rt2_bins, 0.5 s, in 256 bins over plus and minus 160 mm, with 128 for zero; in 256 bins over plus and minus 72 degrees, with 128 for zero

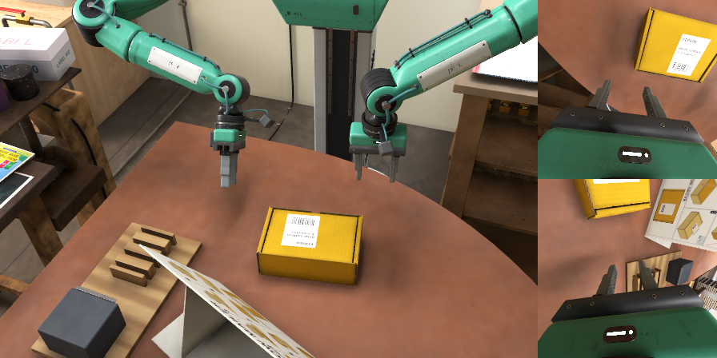R 554 -140 150, 56 6 -82, 82 8 57, 41. L 522 190 204, 0 1 -100, 10 -99 -1, 60. Base. Camera 1429 283 1011, -70 -26 -67, -29 96 -7

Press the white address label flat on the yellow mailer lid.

1 128 128 128 128 128 128 161 128 128 128 128 128 128 117 128 128 128
